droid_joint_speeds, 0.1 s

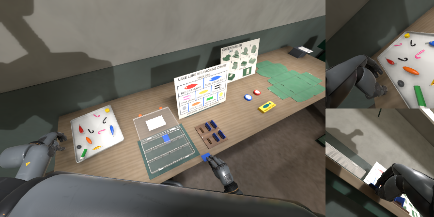R joints -32 26 -23 73 -4 68 13, 305 -241 11, 77 44 -46, 40 23 89, 0, tips 17 39 123, 24 54 124, 6 54 124, -13 41 58. L joints -43 26 24 117 30 -46 15, 282 572 98, 4 2 -100, -87 -50 -4, 34, tips 17 -21 123, 26 -72 124, 6 -72 124, -13 -40 66. Torso joints 804. Base. Head 6 54. Camera 123 8 729, 58 6 -81, 10 -99 0

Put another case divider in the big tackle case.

[-0.21, 0.08, 0.07, 0.36, -0.03, -0.14, 0.05, 1.00, 0.000, 0.000, 0.000, 0.000, 0.000, 0.000, 0.000, 0.000, 0.000, 0.000, 0.000, 0.000, 0.00, 0.00, 0.00, 0.00, 0.00, 0.00, 0.00, 0.64, 0.000, 0.000, 0.000, 0.000, 0.000, 0.000, 0.000, 0.000, 0.000, 0.000, 0.000, 0.000, 0.000, 0.000, 0.000, 0.00, 0.00, 0.00]
